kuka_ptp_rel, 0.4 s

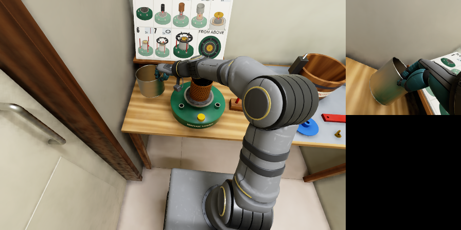R joints 3 25 25 101 71 29 -102, 520 277 868, 18 31 -93, 45 82 36, 0, tips 13 37 103, 17 45 105, 3 45 105. Torso joints 405. Base. Head 6 56. Camera 10 167 1364, 55 6 -83, 10 -99 0

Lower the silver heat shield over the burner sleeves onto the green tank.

PTP_REL {A1 3.87, A2 -7.48, A3 -4.35, A4 -7.31, A5 -10.73, A6 18.52, A7 12.27}
SET_thumb({thumb_x -0.4, thumb_y -1.0, thumb_z 1.5})
SET_index({index_x -0.2, index_y -1.2, index_z -1.5})
